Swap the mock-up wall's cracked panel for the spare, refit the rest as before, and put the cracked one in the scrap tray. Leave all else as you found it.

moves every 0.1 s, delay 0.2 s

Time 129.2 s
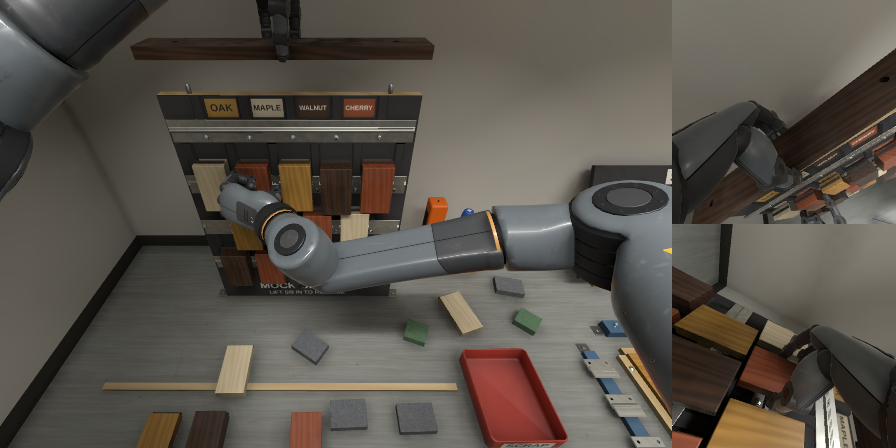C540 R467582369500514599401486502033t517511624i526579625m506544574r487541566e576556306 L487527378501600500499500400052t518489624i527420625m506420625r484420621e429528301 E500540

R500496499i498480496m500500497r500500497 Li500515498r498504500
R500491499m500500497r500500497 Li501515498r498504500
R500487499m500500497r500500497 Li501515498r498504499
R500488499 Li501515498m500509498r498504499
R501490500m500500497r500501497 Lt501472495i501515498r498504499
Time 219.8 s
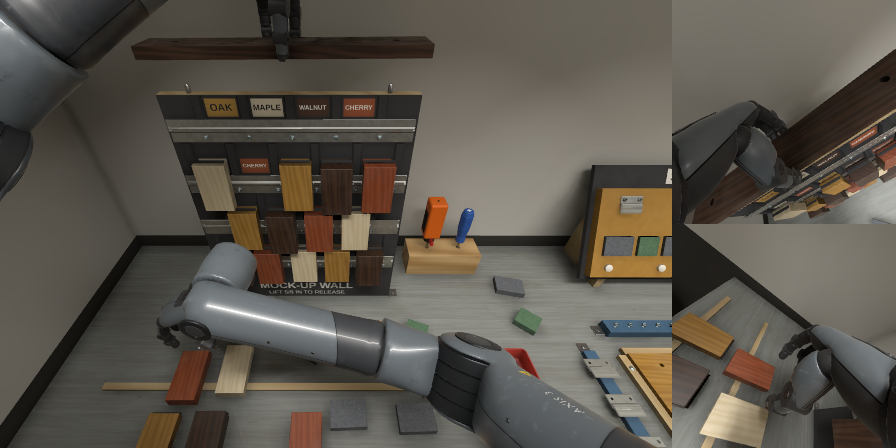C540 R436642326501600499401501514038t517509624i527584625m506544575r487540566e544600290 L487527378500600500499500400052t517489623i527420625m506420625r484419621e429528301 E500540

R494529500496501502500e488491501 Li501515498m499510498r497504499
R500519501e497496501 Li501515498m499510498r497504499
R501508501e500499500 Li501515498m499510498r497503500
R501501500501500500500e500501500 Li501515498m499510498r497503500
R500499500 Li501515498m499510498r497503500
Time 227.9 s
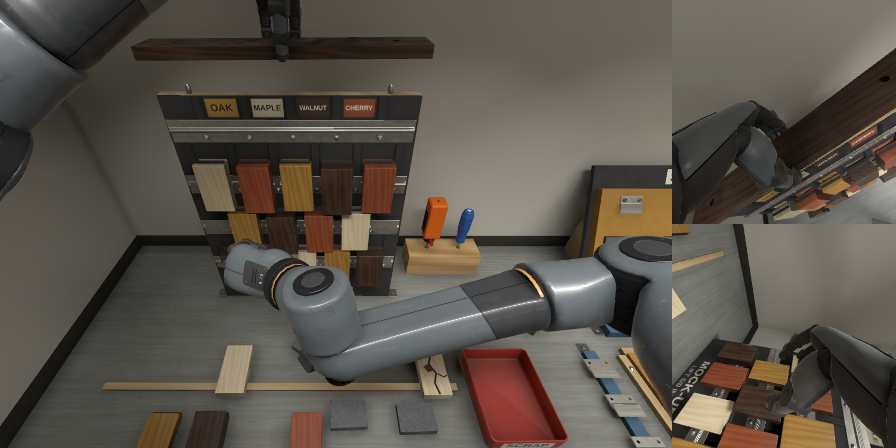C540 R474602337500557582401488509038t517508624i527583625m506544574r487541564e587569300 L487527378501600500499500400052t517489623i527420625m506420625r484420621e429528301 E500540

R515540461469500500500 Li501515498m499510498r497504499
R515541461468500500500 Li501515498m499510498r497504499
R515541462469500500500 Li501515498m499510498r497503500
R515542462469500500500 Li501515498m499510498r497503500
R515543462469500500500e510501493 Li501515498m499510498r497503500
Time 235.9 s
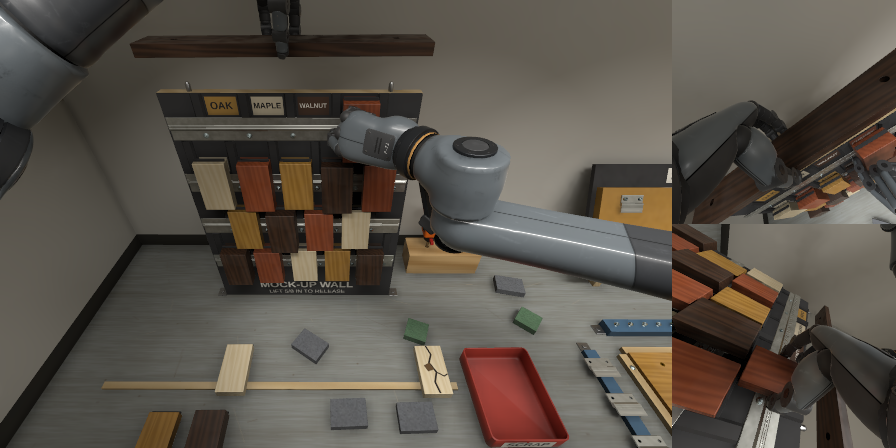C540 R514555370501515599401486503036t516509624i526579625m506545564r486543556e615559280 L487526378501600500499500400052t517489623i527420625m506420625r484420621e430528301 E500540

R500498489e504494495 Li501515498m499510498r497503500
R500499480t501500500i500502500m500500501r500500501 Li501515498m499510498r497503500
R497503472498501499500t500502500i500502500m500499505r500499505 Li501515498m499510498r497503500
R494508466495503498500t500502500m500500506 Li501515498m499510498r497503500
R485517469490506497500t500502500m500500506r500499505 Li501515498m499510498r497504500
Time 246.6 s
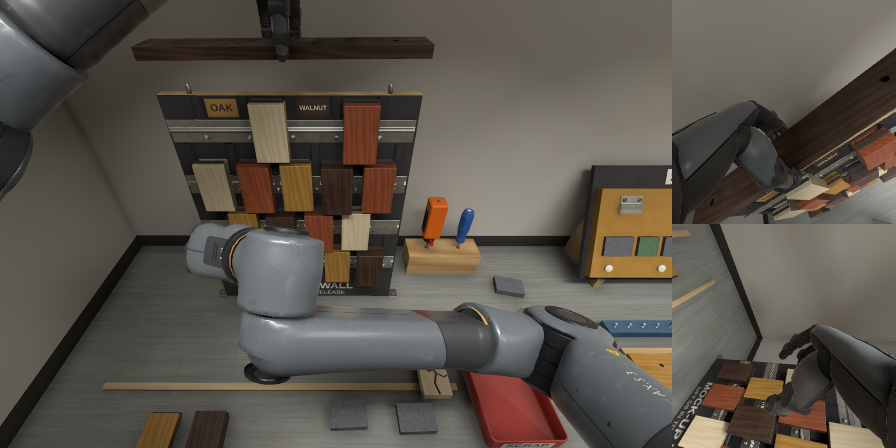C540 R464592331501571571401490511039t516508623i527584625m506544575r487540566e571593295 L487527378501600500499500400052t517489623i527420625m506420625r484419621e429528301 E500540

R484545469476500500500 Li501515498m499510498r497503500
R484546469476500500500 Li501515498m499510498r497503500
R484546469476500500500 Li501515498m499510498r497503499
R484546470476500501500 Li501515498m499510498r497504499
R484546470476500501500 Li501515498m499510498r497503500
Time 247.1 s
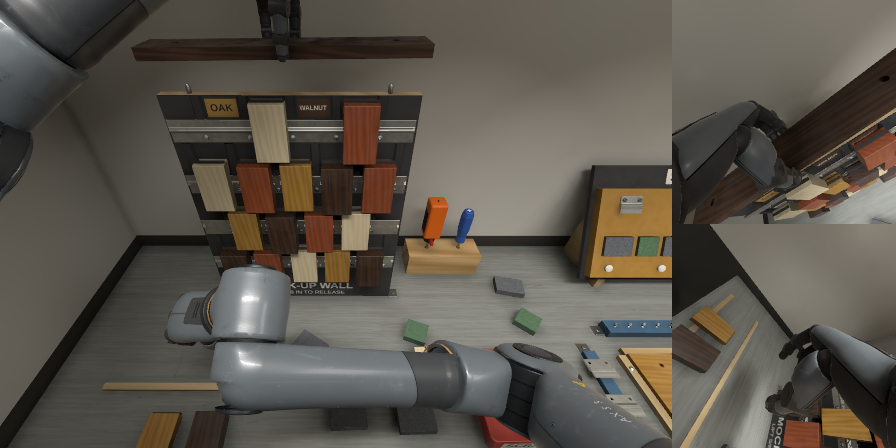C540 R455619313501595532401496514039t516508623i527584625m506544575r487540566e563604289 L487527378501600500499500400052t517489623i527420625m506420625r484419621e429528301 E500540

R484546470476499500500 Li501515498m499510498r497503500
R486544474480499500500 Li501515498m499510498r497503500
R490543481486500501500 Li501515498m499510498r497503500
R495538489492500501500 Li501515498m499510498r497503500
R498530495 Lt502473495i501515498m499510498r497503500
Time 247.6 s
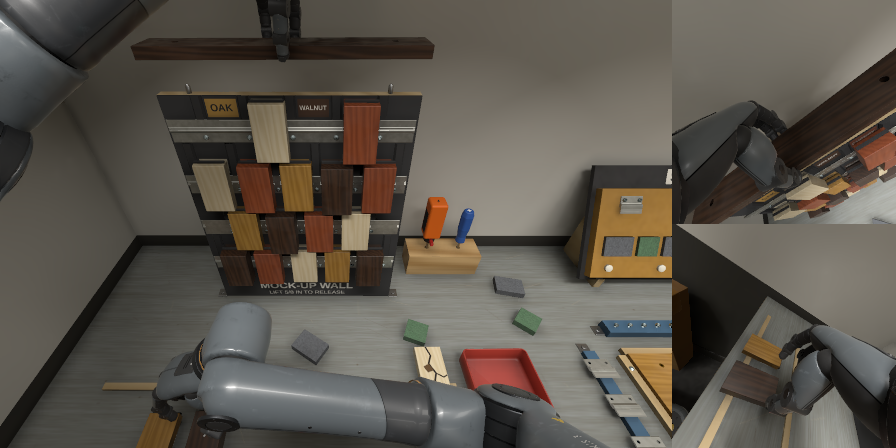C540 R447644296500600491401501514039t516508623i527584625m506544575r487540566e557612280 L487527378501600500499500400052t517489623i527420625m506420625r484420621e429528301 E500540

R500518499499500500500 Li501515498m499510498r497503500
R501507500 Li501515498m499510498r497503500
R500501500 Li501515498m499510498r497503500
Li501515498m499510498r497503500
Rt500499500i500501500 Li501515498m499510498r497503500
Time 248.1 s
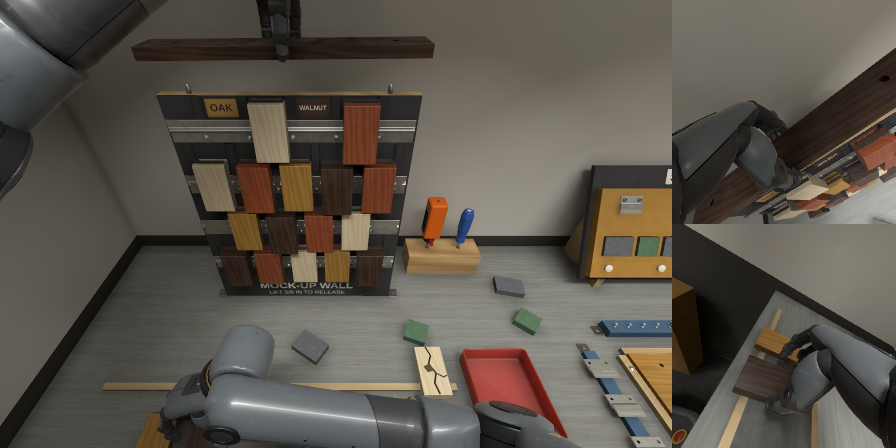C540 R446656294500599486401502514039t516508623i527584625m506544575r487540566e556615276 L487527378501600500499500400052t517489623i527420625m506420625r484420621e429528301 E500540

R500504499501500500500t500498500i500502500 Li501515498m499510498r497503499
R500512499 Li501515498m499510498r497503499
R500517499501500500500 Lt501473495i501515498m499510498r497503500
R500517499i500501500 Li501515498m499510498r497503500
R500511499 Li501515498m499510498r497503500
Li501515498m499510498r497503500
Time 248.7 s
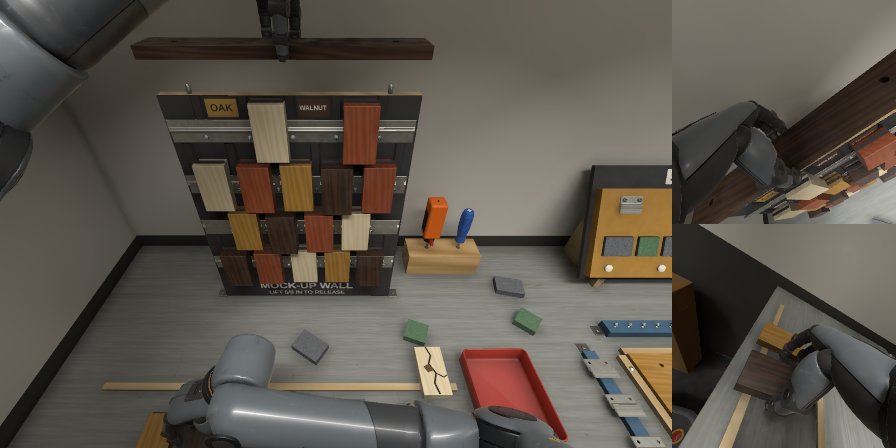C540 R446661294500599487401502514041t516507623i527585625m506544575r487540566e556616275 L487527378501600500499500400052t517489623i527420625m506420625r484419621e429528301 E500540

Li501515498m499510498r497503500
R501500500 Li501515498m499510498r497503500
Li501515498m499510498r497503500
Lt502473495i501515498m499510498r497503500
Rt501502500i500497500 Li501515498m499510498r497504500
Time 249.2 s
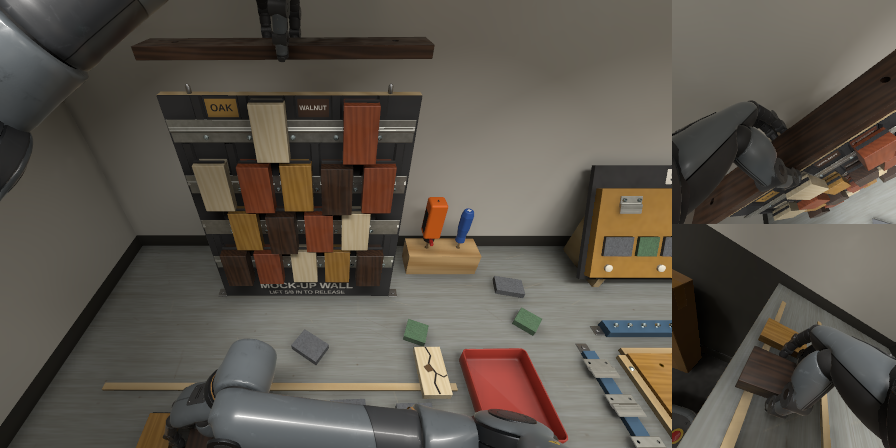C540 R446663294500599487401502514042t516506623i527586625m506544575r487540566e556617274 L487527378501600500499500400052t516489623i527420625m506420625r484419621e429528301 E500540

Rt501504500i500496500 Li501515498m499510498r497504500
Ri500495500 Li501515498m499510498r497504500
Rt500503500i500495500 Li501515498m499510498r497504499
Rt500498500i500495500 Li501515498m499510498r497504499
Rt500498500i500495500 Li501515498m499510498r497503500
Rt500503500 Li501515498m499510498r497503500
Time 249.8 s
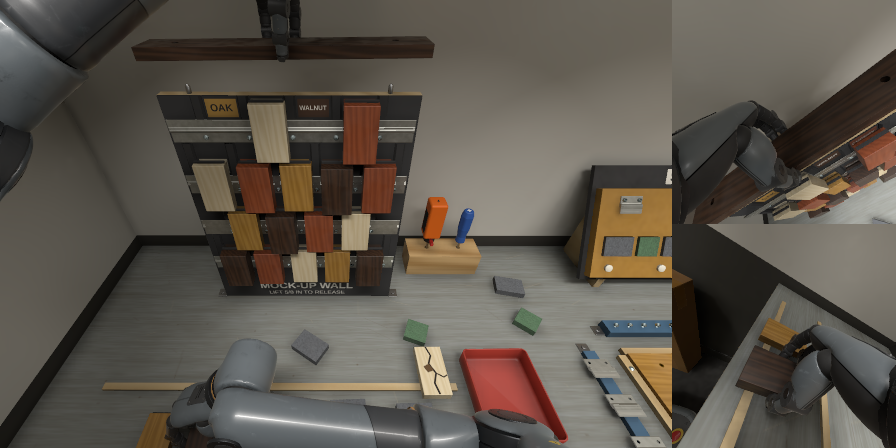C540 R446663294500599487401502514036t517510623i527580625m506544575r487540566e556617274 L487527378501600500499500400052t517489623i527420625m506420625r484420621e429528301 E500540

Rt500513499i499490498m500500498r500500498 Li501515498m499510498r497503500
Rt501520498i499483496m500500497r500500497 Lt503473495i501515498m499510498r497503500
Rt502520498i499482496m500500497r500500497 Li501515498m499510498r497503500
R500497499t503522498i499480496m500500497r500500497 Li501515498m499510498r497503500
R500487499m500500497r500500497 Li501515498m499510498r497503500
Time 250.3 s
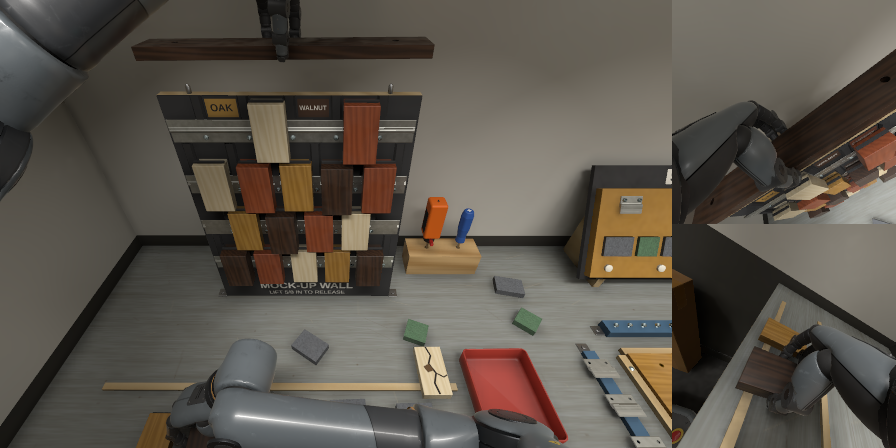C540 R446663294500599487401502514033t515510623i526577625m506544572r487540564e556617274 L487527378501600500499500400052t517489623i527420625m506420625r484419621e429528301 E500540

R501475501501500500500m500500497r500500497 Li501515498m499510498r497503500
R503465504503500500500m500500497r500500497 Li501515498m499510498r497503500
R507457507507500500500 Li501515498m499510498r497503500
R515452514514500500500i498479495m500500497r500501498 Li501515498m499510498r497503499
R522450521519500500500 Li501515498m499510498r497503499
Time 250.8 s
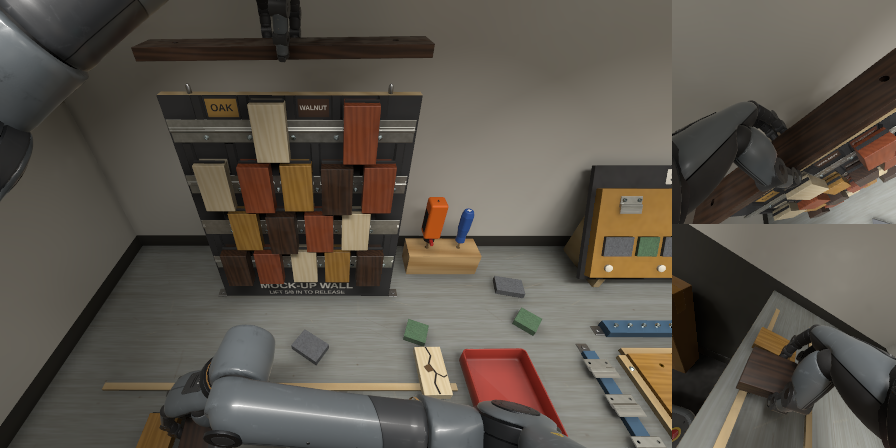C540 R447651295500600490401501515033t515511624i526577625m506544568r487540560e557615276 L487527378501600500499500400052t517489623i527420625m506420625r484419621e429528301 E500540

R524449524522500500500 Li501515498m499510498r497503500
R525449524523500499500t504521497m500501498r500501499 Li501515498m499510498r497503500
R525450524523500499500 Li501515498m499510498r497503500
R525450525523500500500 Li501515498m499510498r497503500
R525450525523500500500r500501499 Li501515498m499510498r497503500
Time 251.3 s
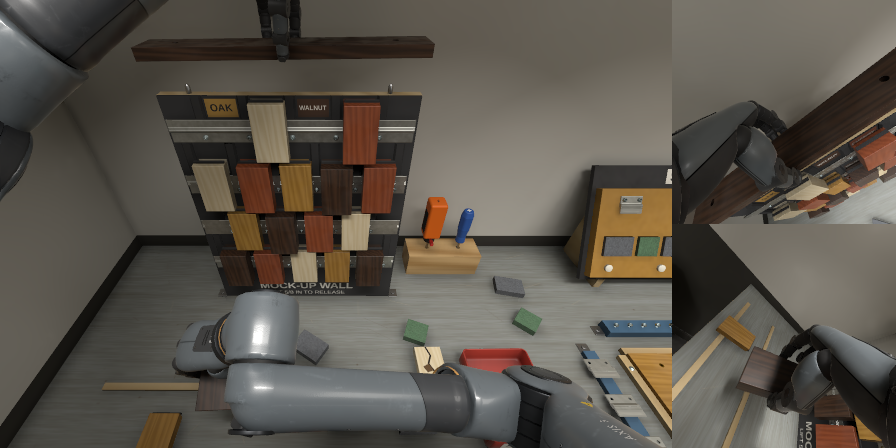C540 R459624308500596528401496514033t515511624i526577625m506544564r487542558e566608284 L487527378501600500499500400052t517489623i527420625m506420625r484420621e429528301 E500540

R525450525523500499500 Li501515498m499510498r497503500
R525451525523500499500 Li501515498m499510498r497503500
R524451525523500500500 Lt502473495i501515498m499510498r497503500
R524451525523500500500 Li501515498m499510498r497503500
R525451526523500500500 Li501515498m499510498r497503500
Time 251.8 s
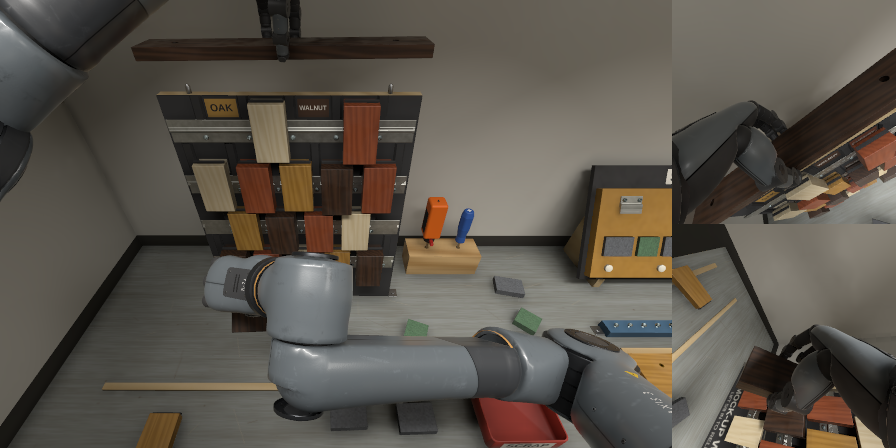C540 R473596324500575566401490511033t516511624i526577625m506545564r486543557e577598290 L487527378501600500499500400052t517489623i527420625m506420625r484420621e429528301 E500540

R525452526523500500500 Li501515498m499510498r497503500
R524452526523500500500 Li501515498m499510498r497503500
R524452527523501500500e524481498 Li501515498m499510498r497503499
R524454528522501500500 Li501515498m499510498r497503499
R521460534519500500500 Li501515498m499510498r497503500
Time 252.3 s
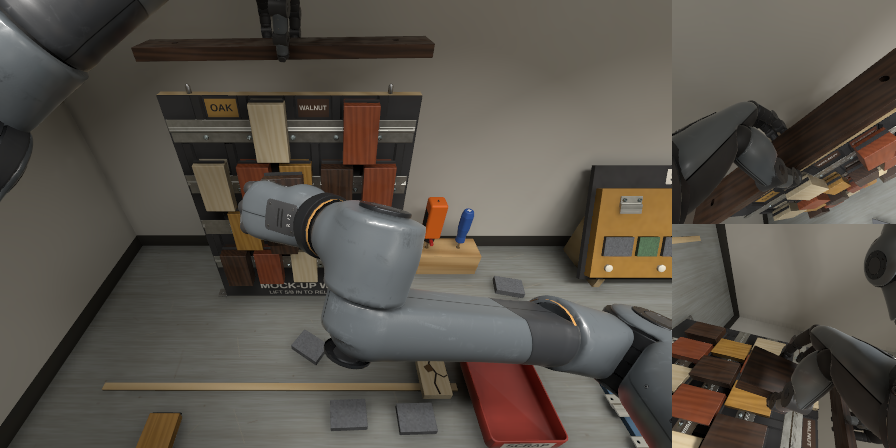C540 R486567339500540592401487505033t516511624i526577625m506545564r486543557e589588292 L487527378501600500499500400052t517489623i527420625m506420625r484420621e429528301 E500540

R516469539515500500500 Li501515498m499510498r497503500
R509482536509500501500 Li501515498m499510498r497503500
R502494530 Li501515498m499510498r497503500
R499499523501500500500 Li501515498m499510498r497503500
R499500517 Li501515498m499510498r497503500
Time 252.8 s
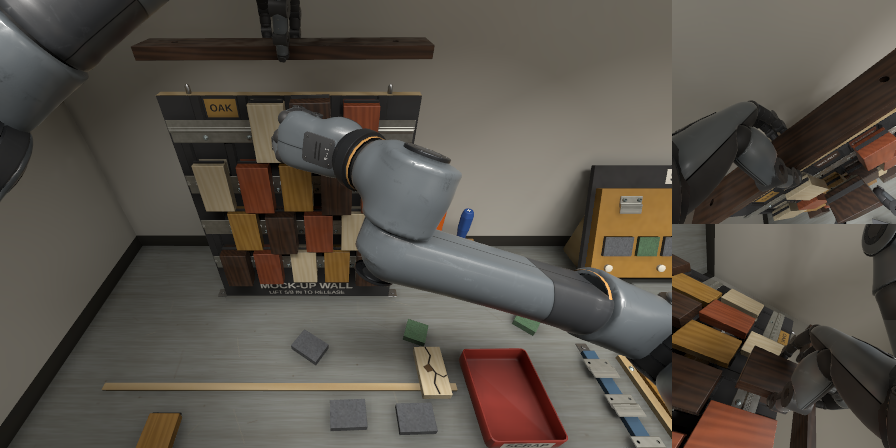C540 R495550358500515599401485502033t516511624i526577625m506545564r486543557e597581290 L487527378501600500499500400052t517489623i527420625m506420625r484420621e429528301 E500540

R500500513t504521498i498480496 Li501515498m499510498r497503500
R501499511 Li501515498m499510498r497503500
R501499509 Li501515498m499510498r497503500
R501500507 Lt501473495i501515498m499510498r497503500
R501503504 Li501515498m499510498r497503500
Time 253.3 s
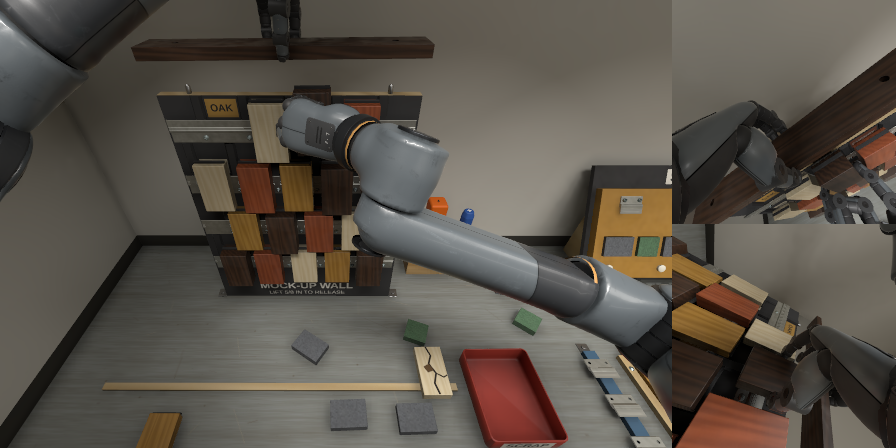C540 R495550367500514599401486502033t517511624i526577625m506545564r486543557e595580292 L487527378501600500499500400052t517489623i527420625m506420625r484420621e429528301 E500540

R501506504 Li501515498m499510498r497503500
R501510504 Li501515498m499510498r497504499
R501514503 Li501515498m499510497r497504499
R501515503 Li501515498m499510497r497503500
R501512503 Li501515498m499510498r497503500
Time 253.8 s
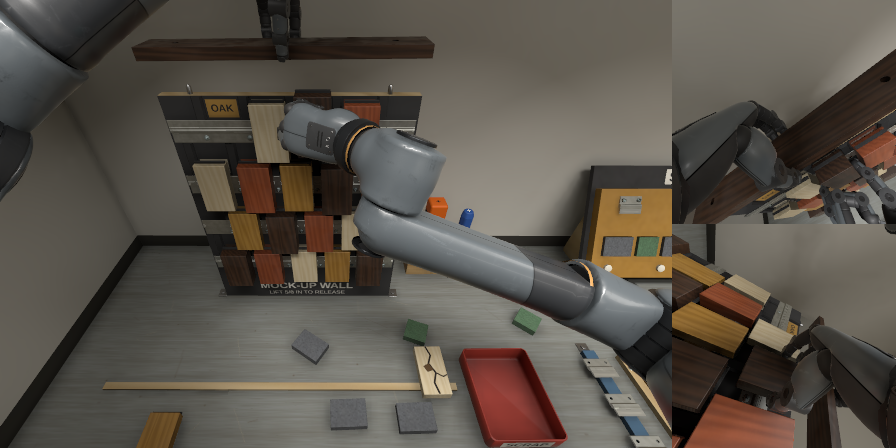C540 R495552368500514599401485502033t517511624i526577625m506545564r486543557e595582292 L487527378501600500499500400052t516489623i527420625m506420625r484420621e429528302 E500540

R501508503 Lt502473495i501515498m499510498r497503500
Li501515498m499510498r497503500
Li501515498m499510498r497503500
Li501515498m499510498r497503500
Rt503514498i499485497 Li501515498m499510498r497503500
R501503503t501504500i500496500 Li501515498m499510498r497503500
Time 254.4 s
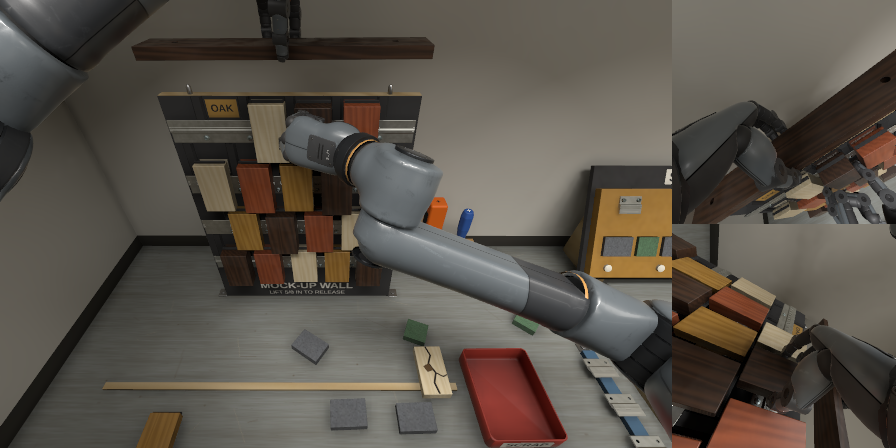C540 R495556368500513599401485502033t516511624i526577625m506545564r486543557e595585291 L487527378501600500499500400052t516489623i527420625m506420625r484419621e429528302 E500540

R501502503t500499500i500501500 Li501515498m499510498r497504500
R501501502t500499500i500501500 Li501515498m499510498r497504500
R501499499t500498500i500501500 Lt503473495i501515498m499510498r497504500
R500499497t500497500i500502500 Li501515498m499510498r497504499
R500499493t500496500i500503500 Li501515498m499510498r497504499
R501499484t500496500 Li501515498m499510498r497503500
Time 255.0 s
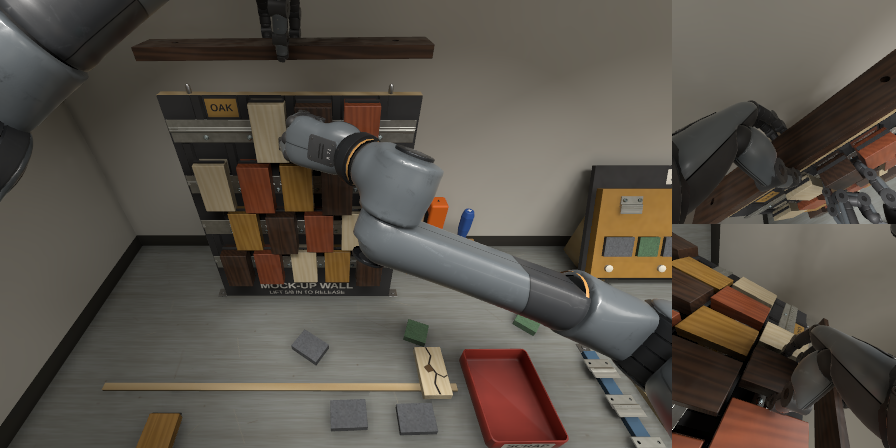C540 R495556368500514599401486502036t516510624i527580625m506545564r486543557e596584290 L487527378501600500499500400052t517489623i527420625m506420625r484419621e429528301 E500540

R500500475 Li501515498m499510498r497503500
R497504467498500500500t501500500i500501500m500499503r500499502 Li501515498m499510498r497503500
R491510464494500500500t500502500i500501500m500500506r500498506 Li501515498m499510498r497503500
R481522465488500500500t500503500m500500506r500498507 Li501515498m499510498r497503500
R472533468482500500500t500502500m500500506r500499506 Li501515498m499510498r497503500
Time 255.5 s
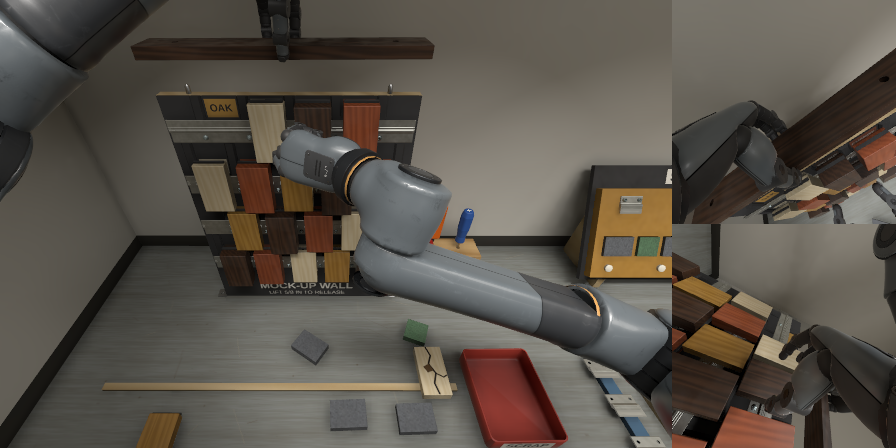C540 R494558356500516599401486502041t517506624i527583625m506544565r487542558e597586288 L487527378501600500499500400052t517489623i527420625m506420625r484420621e429528301 E500540

R467538471479500500500m500499505r500500504 Li501515498m499510498r497503500
R466540472479500500500r500500503 Li501515498m499510498r497503500
R466541472479500499500m500500502 Lt502473495i501515498m499510498r497503500
R467540472478500499500e469510506 Li501515498m499510498r497503500
R467540473478500500500 Li501515498m499510498r497503500
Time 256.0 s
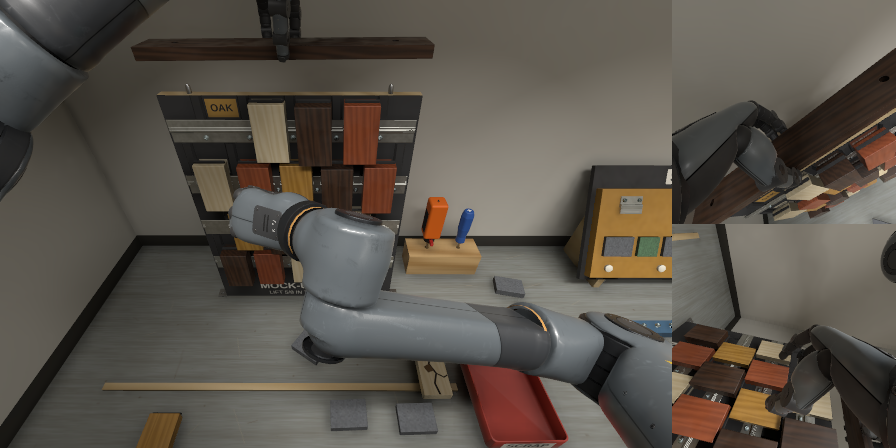C540 R478578340500549587401487507038t517508624i527583625m506543574r487540566e585592292 L487527378501600500499500400052t517489623i527420625m506420625r484420621e429528301 E500540

R467540473479500500500m500500501 Li501515498m499510498r497503500
R466540473479499500500 Li501515498m499510498r497503499
R466541474478499501500 Li501515498m499510498r497503499
R467541474478500501500 Lt501473495i501515498m499510498r497503500
R467541473479500500500e478502499 Li501515498m499510498r497503500
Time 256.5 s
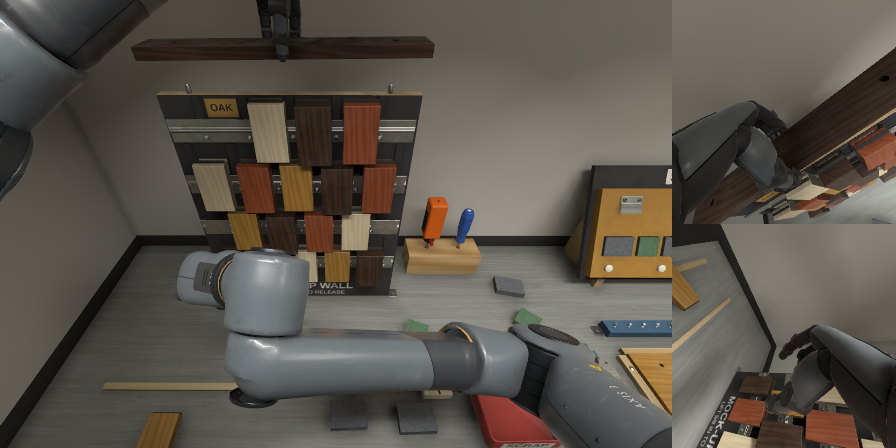C540 R460601324500579561401491512038t517509624i527583625m506544575r487540567e567599292 L487527378501600500499500400052t517489623i527420625m506420625r484420621e429528301 E500540

R467541474479500500500e479499500 Li501515498m499510498r497503500
R468541475479500500500e476506493 Li501515498m499510498r497503500
R467542474479499501500 Li501515498m499510498r497503500
R466542474478499501500 Li501515498m499510498r497503500
R467542474479500501500e474504491 Li501515498m499510498r497503500
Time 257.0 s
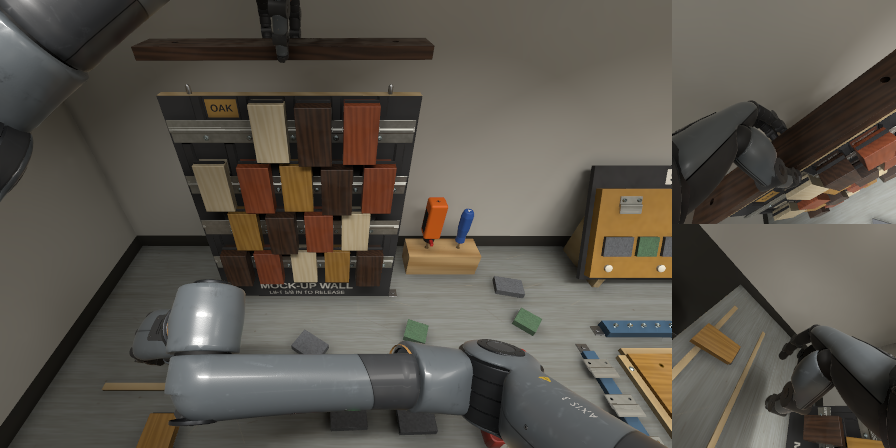C540 R442626309501597524401497515038t517509624i527583625m506544575r487540567e553603289 L487527378501600500499500400052t517489623i527420625m506420625r484419621e429528301 E500540

R469543475480500501500e478492502 Li501515498m499510498r497503500
R475542481484500501500e483484509 Li501515498m499510498r497503500
R483540488489500501500e486483509 Lt502473495i501515498m499510498r497504500
R492534495494500501500e492488507 Li501515498m499510498r497504500
R498525499e496493505 Li501515498m499510498r497504500
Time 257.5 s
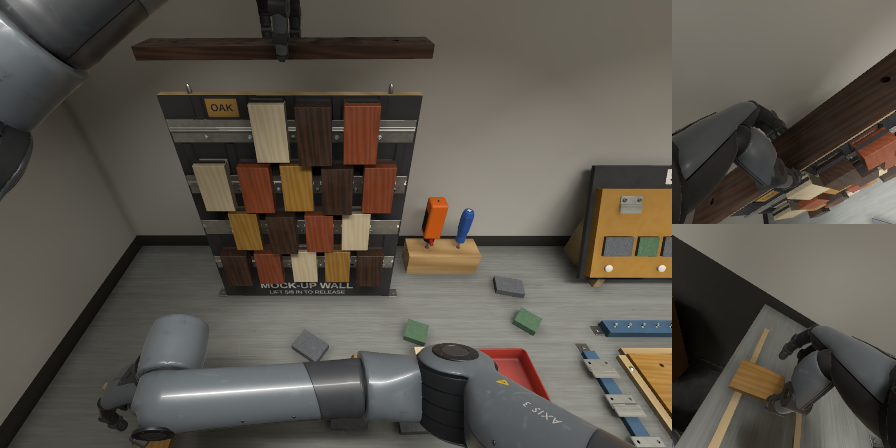C540 R425649295500599489401502515038t517509624i527583625m506544575r487540567e540601287 L487527378501600500499500400052t516489623i527420625m506420625r484419621e429528301 E500540

R501513501e500497502 Li501515498m499510498r497504499
Li501515498m499510498r497504499
R501500500 Li501515498m499510498r497503500
Li501515498m499510498r497503500
R500502500t500498500i500503500 Li501515498m499510498r497503500
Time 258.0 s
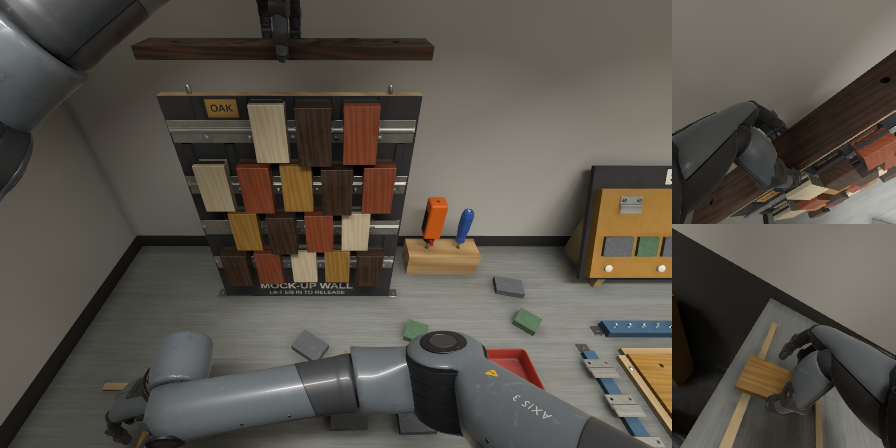C540 R424658294499599486401501515038t517509624i527583625m506544575r487540567e537598289 L487527378501600500499500400052t517489623i527420625m506420625r484420621e429528301 E500540

R500509500501501500500e498497502 Lt503473495i501515498m499510498r497503500
R499515499e496493504 Li501515498m499510498r497503500
R499516499e495492504 Li501515498m499510498r497503500
R500513500e496493503 Li501515498m499510498r497503500
R500507500e498496502 Li501515498m499510498r497503500
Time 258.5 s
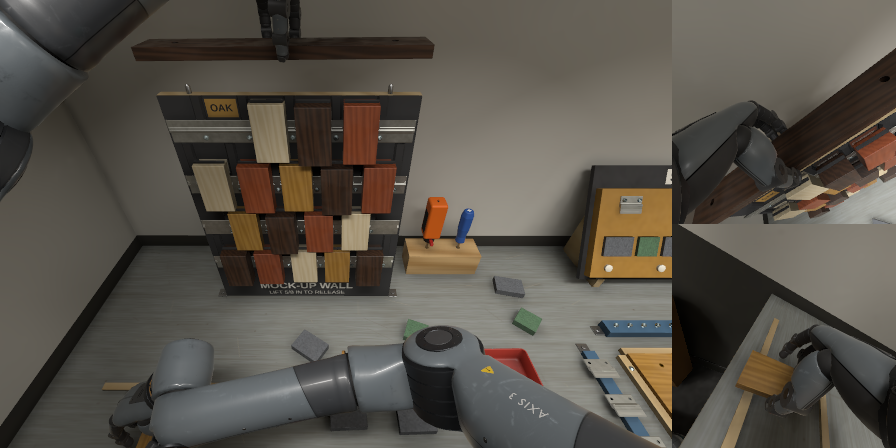C540 R424663294499599487401501515041t516507624i527586625m506544575r487540567e536596290 L487527378501600500499500400052t517489623i527420625m506420625r484419621e429528301 E500540

R500502500e499499501 Li501515498m499510498r497503500
Li501515498m499510498r497503500
Li501515498m499510498r497503499
Rt501502500i500497500 Li501515498m499510498r497504499
R500500499t500504500i499495500 Li501515498m499510498r497503500
Rt500504500 Li501515498m499510498r497503500
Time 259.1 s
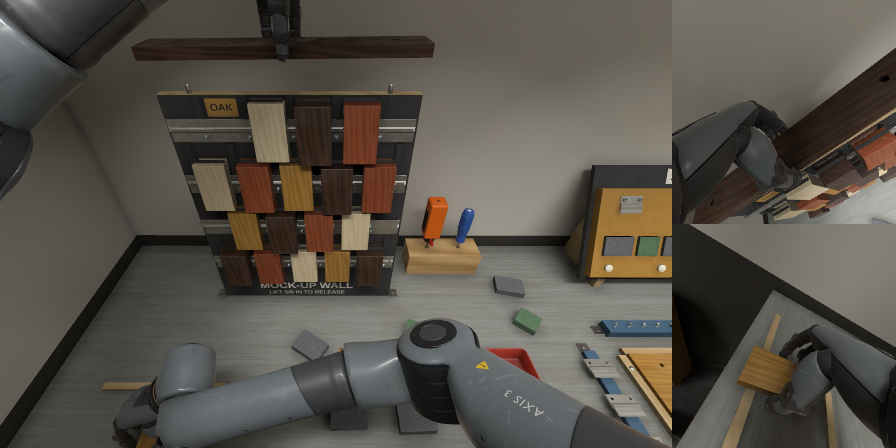C540 R424665295499599487401501515041t516507624i527586625m506544575r487540567e535594291 L487527378501600500499500400052t517489623i527420625m506420625r484420621e429528301 E500540

Rt500503500i500495500 Li501515498m499510498r497503500
Rt500503500i499495500 Li501515498m499510498r497503500
Rt500498500i499495500 Li501515498m499510498r497503500
Rt500503500m500500499 Li501515498m499510498r497503500
Rt501512499i499489498m500500497r500500497 Li501515498m499510498r497503500
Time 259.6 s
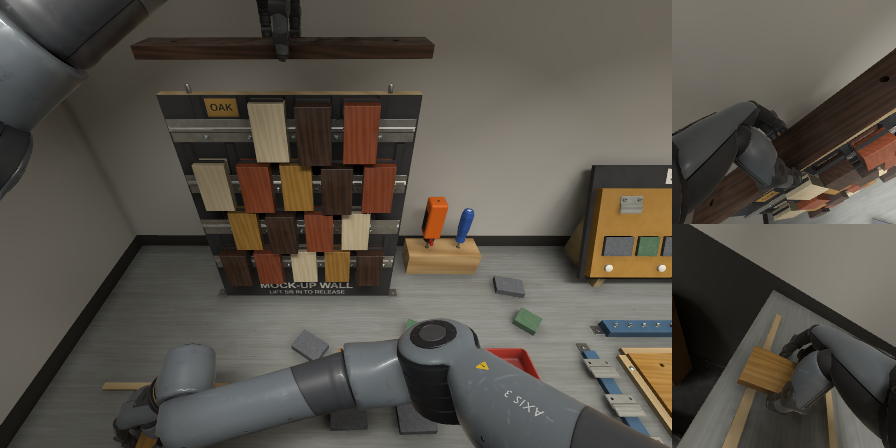C540 R424665294499599487401501515035t517511624i527580625m506544575r487540567e535594291 L487527378501600500499500400052t517489623i527420625m506420625r484420621e429528301 E500540

Rt502521498i499483497 Lt502473495i501515498m499510498r497503500
Rm500500497r500500497 Li501515498m499510498r497503500
R500497500t502522497i498480496m500500497r500500497 Li501515498m499510498r497503500
R500487500m500500497r500500497e502488508 Li501515498m499510498r497503500
R501476501501500500500m500500497r500500497e503479514 Li501515498m499510498r497503500
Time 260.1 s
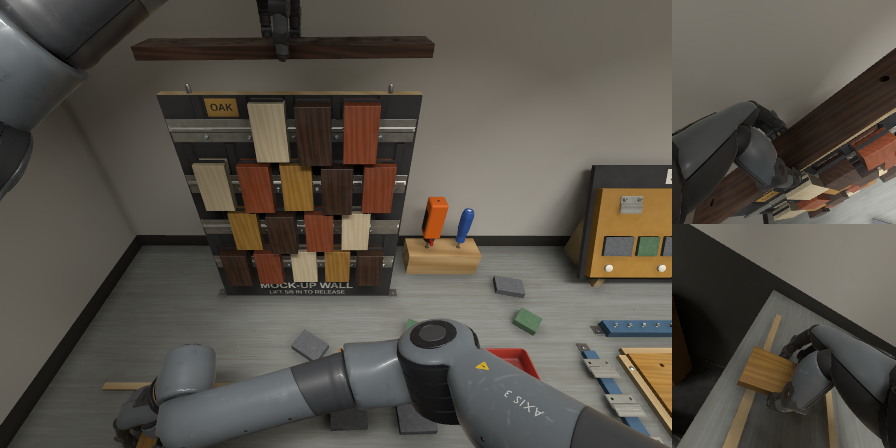C540 R424665294499599487401501515033t516512624i526578625m506544572r487540564e535594291 L487527378501600500499500400052t517489623i527420625m506420625r484420621e429528301 E500540

R503466503503500500500t504521497m500500497r500500497e507479515 Li501515498m499510498r497503499
R506458507507500500500e511479515 Li501515498m499510498r497503499
R511452515513500500500m500500497r500501498e515475517 Li501515498m499510498r497503500
R515449522519500500500 Lt501473495i501515498m499510498r497503500
R517448525522500499500 Li501515498m499510498r497503500
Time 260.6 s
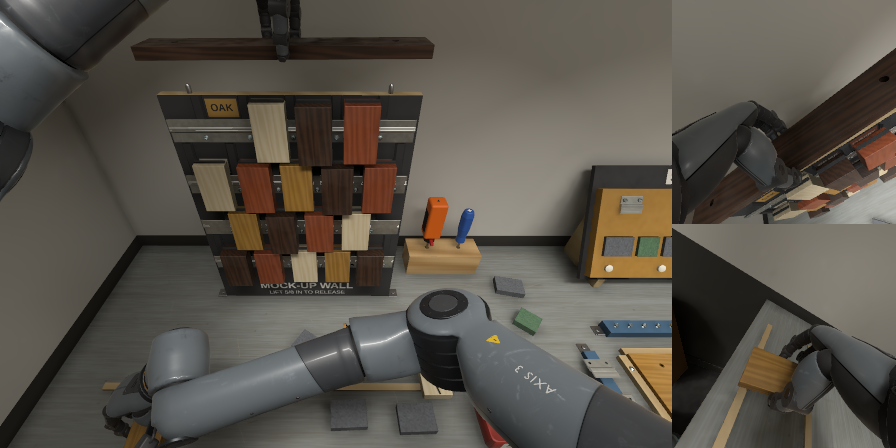C540 R425651296499600492401500516032t515512623i526578625m506544567r487541559e538586297 L487527378501600500499500400052t517489623i527420625m506420625r484420621e429528301 E500540

R517447526522500499500t504521497m500501498r500501499 Li501515498m499510498r497503500
R517448526523500499500 Li501515498m499510498r497503500
R517448527523500500500 Li501515498m499510498r497503500
R517449527523500500500e514479506 Li501515498m499510498r497503500
R517449527523500499500e513478505 Li501515498m499510498r497503500
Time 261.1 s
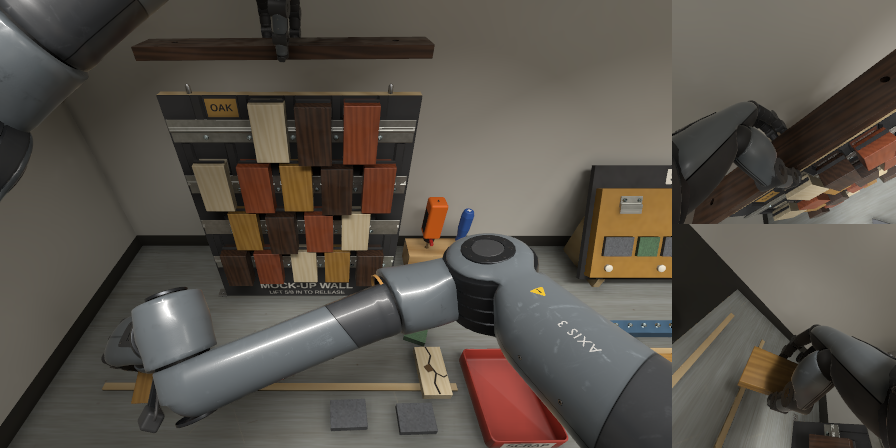C540 R434622311500595532401495515032t515512623i526578625m506545564r487542557e547571305 L487527378501600500499500400052t517489623i527420625m506420625r484419621e429528301 E500540

R517449526523500499500e514473505 Li501515498m499510498r497503500
R517449527523500499500e516473503 Li501515498m499510498r497504500
R517449527523501499500e516473502 Lt502473495i501515498m499510498r497504500
R517450527522501500500e517473501 Li501515498m499510498r497504499
R517451527522500500500 Li501515498m499510498r497504499
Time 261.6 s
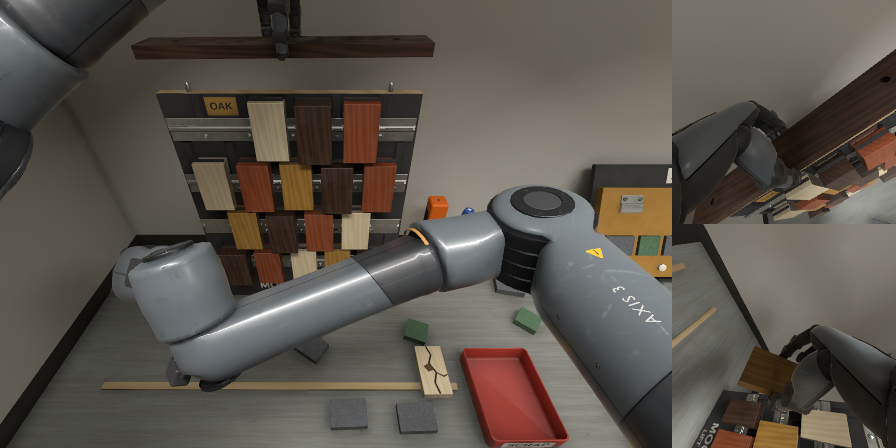C540 R443594327500573569401490511033t516512624i526578625m506545564r487542557e556558308 L487527378501600500499500400052t516489623i527420625m506420625r484419621e429528301 E500540

R517448529523500499500 Li501515498m499510498r497503500
R518451528523500499500 Li501515498m499510498r497503500
R517452530523500500500e518482496 Li501515498m499510498r497503500
R514459535519500500500 Li501515498m499510498r497503500
R511469540515500500500 Li501515498m499510498r497503500
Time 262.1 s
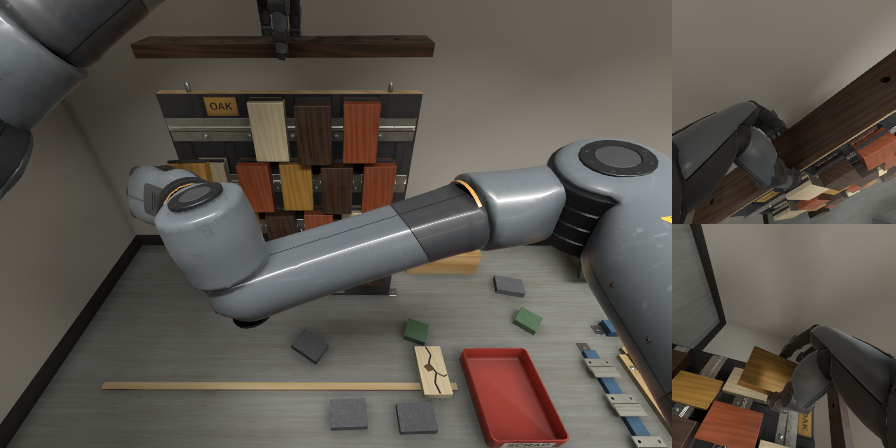C540 R453564343501538593401487506033t516512624i526578625m506545564r487542557e566545307 L487526378501600500499500400052t516489623i527420625m506420625r484419621e429528301 E500540

R506482537509500500500t505521497r500501499 Lt503473495i501515498m499510498r497503500
R502494530 Li501515498m499510498r497504500
R500499522 Li501515498m499510498r497504500
R500500517 Li501515498m499510498r497503500
R500500513e498498500 Li501515498m499510498r497503499
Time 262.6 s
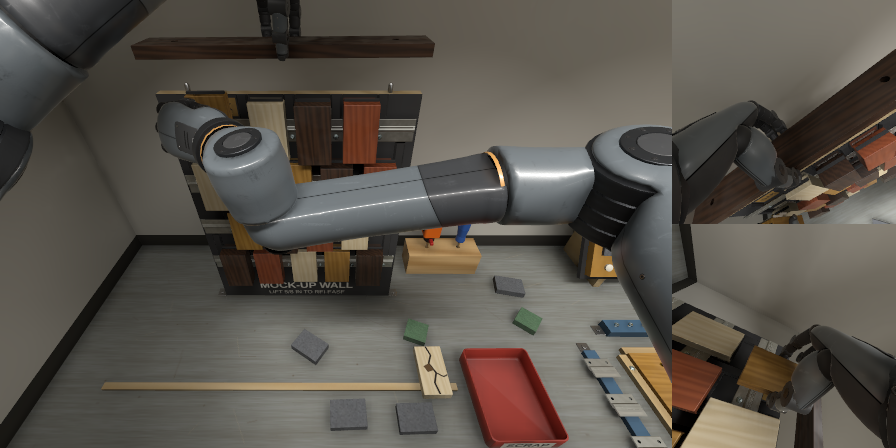C540 R458549363501516599401486503033t517512624i526578625m506545564r486543556e570542306 L487526378501600500499500400052t517489623i527420625m506420625r484419621e429528301 E500540

R501500511e499497500 Li501515498m499510498r497503499
R501499510e498502501 Li501515498m499510498r497503500
R501500507e498504501 Li501515498m499510498r497503500
R501502504t502521497e500502500 Li501515498m499510498r497503500
R501506504 Li501515498m499510498r497503500
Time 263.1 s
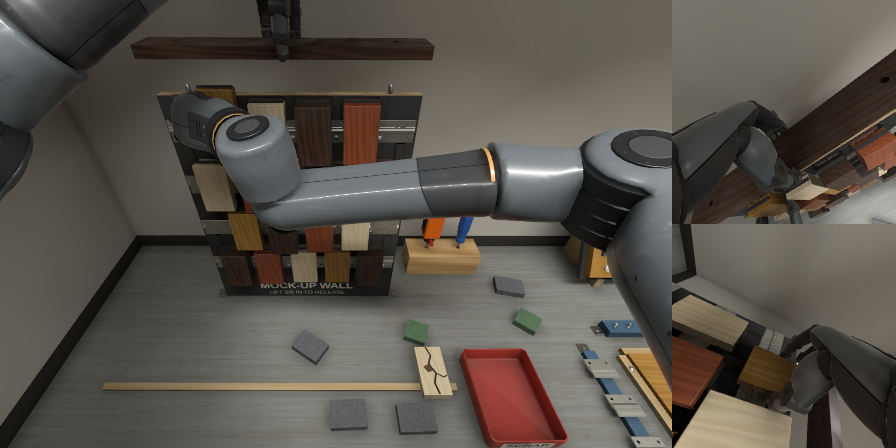C540 R458550371501516599401486503033t518512624i526578625m506545564r486543556e569543306 L487527378501600500499500400052t517489623i527420625m506420625r484420621e429528301 E500540

R501510504 Li501515498m499510498r497503500
R501513504 Li501515498m499510498r497503500
R502514504 Li501515498m499510498r497503500
R502512504 Lt502473495i501515498m499510498r497503500
R501508504 Li501515498m499510498r497503500
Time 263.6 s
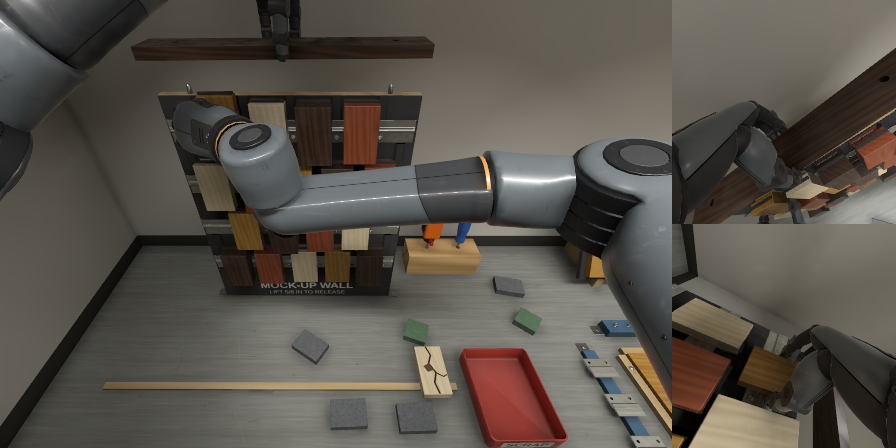C540 R458553371500515599401486503033t517512624i526578625m506545564r486543556e569545307 L487526378501600500499500400052t517489623i527420625m506420625r484420621e429528302 E500540

Li501515498m499510498r497503500
Li501515498m499510498r497503500
Li501515498m499510498r497503499
Rt502515499i498485498 Li501515498m499510498r497503499
Rt501504500i500496500 Li501515498m499510498r497503500
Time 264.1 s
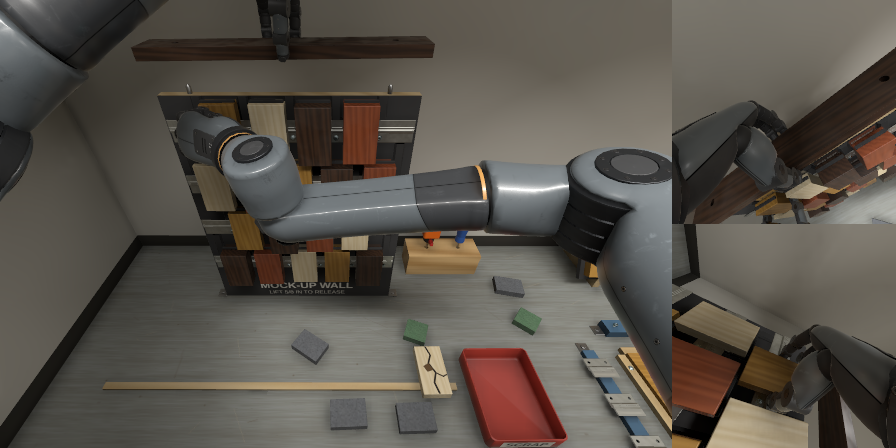C540 R458555371500515599401486502033t516512624i526578625m506545564r486543556e569547308 L487526378501600500499500400052t517489623i527420625m506420625r484420621e429528302 E500540

R501502504t500499500i500501500 Li501515498m499510498r497503500
R502501503t500499500i500501500 Li501515498m499510498r497503500
R502500502t500499500i500502500 Li501515498m499510498r497503500
R501500501t500498500i500502500 Li501515498m499510498r497503500
R501500497t500497500i500503500 Lt501473495i501515498m499510498r497503500
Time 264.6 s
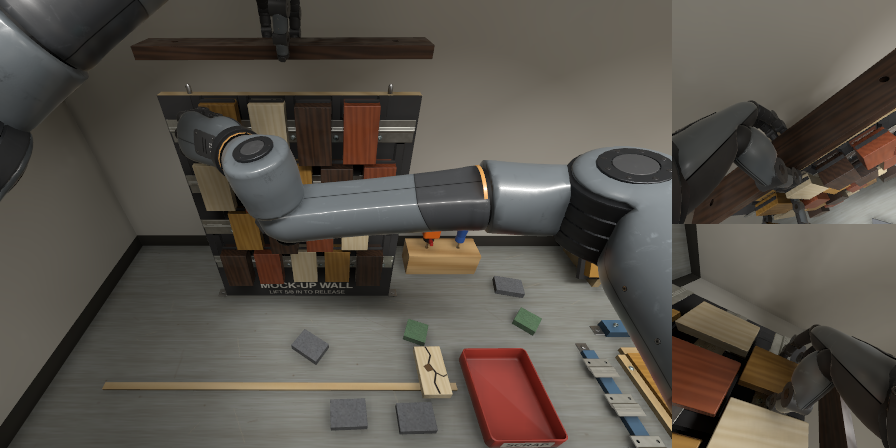C540 R458555371500515599401486502036t516510624i527579625m506545564r486543556e570547307 L487527378501600500499500400052t517489623i527420625m506420625r484420621e429528301 E500540

R501500487500501500500t500496500i500504500 Li501515498m499510498r497503500
R502501476i500502500 Li501515498m499510498r497503500
R507504467497501500500e508494498 Li501515498m499510498r497503500
R514511464493502499500t501501500m500499505r500498504 Li501515498m499510498r497503500
R527523472487503498500t501502500m500500506r500497506 Li501515498m499510498r497504500
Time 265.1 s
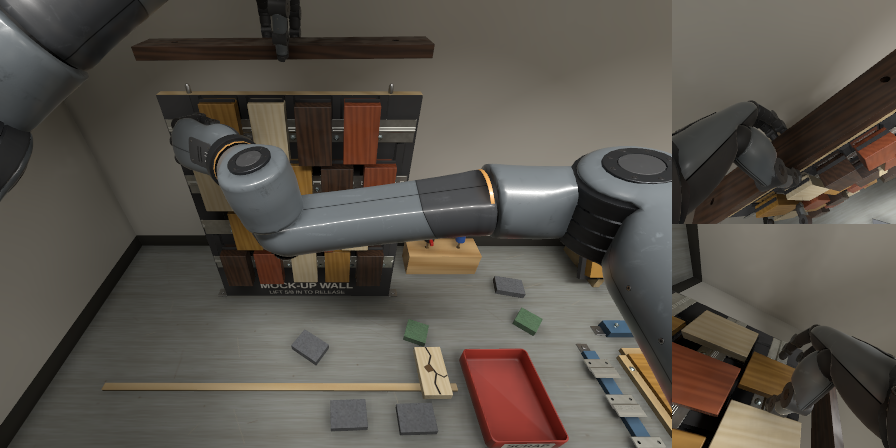C540 R459556363501516599401486504041t516506624i527583625m506545564r486543556e571547306 L487527378501600500499500400052t516489623i527420625m506420625r484419621e429528301 E500540

R538535481481503498500t501502500m500500506r500498507 Li501515498m499510498r497504499
R544540486479504498500m500500506r500499506e536501488 Li501515498m499510498r497504499
R545540487478505498500t500501500m500499505r500500504 Lt502473495i501515498m499510498r497503500
R544540487478504497500 Li501515498m499510498r497503500
R543540487478504497500r500500501 Li501515498m499510498r497503500
